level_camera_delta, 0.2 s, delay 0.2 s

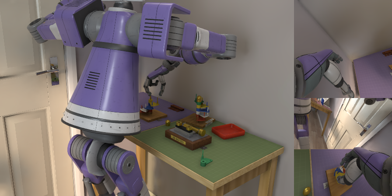R 43 479 1515, 0 100 -1, -99 0 12, 36, tips 15 21 124, 24 72 125, 6 72 125, -10 40 66. L -205 242 1741, 0 100 0, -55 0 -83, 96, tips 15 12 123, 21 -106 124, 4 -106 125, -13 -107 122. Base. Camera 1420, 0 32 95, 100 -1 0

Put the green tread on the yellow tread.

R541511395500483500501t500500500i500500500m500500500r500500500 L500500500500500500500 B500500500
